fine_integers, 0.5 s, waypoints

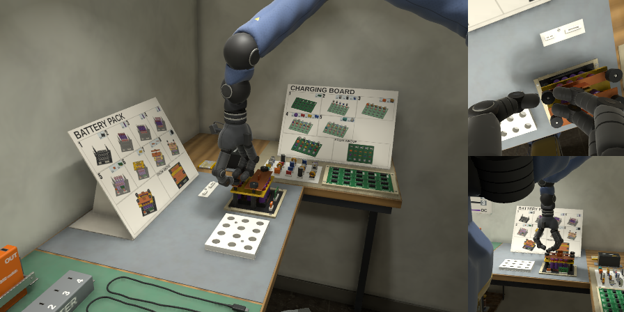R 730 -291 887, 1 -4 -100, -39 -92 4, 20, tips 0 -22 158, 15 20 160, -15 20 160. Base. Camera 459 615 1320, 27 -90 -35, -96 -30 1
73019,-29091,88675,30390,-6139,227,1978,0,-2184,15825,1517,2044,16044,-1517,2045,15983,0,0,0

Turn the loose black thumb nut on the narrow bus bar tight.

72809,-29123,88510,29739,8725,-72,1947,0,-2174,15827,1517,2053,16035,-1517,2055,15975,2,0,2
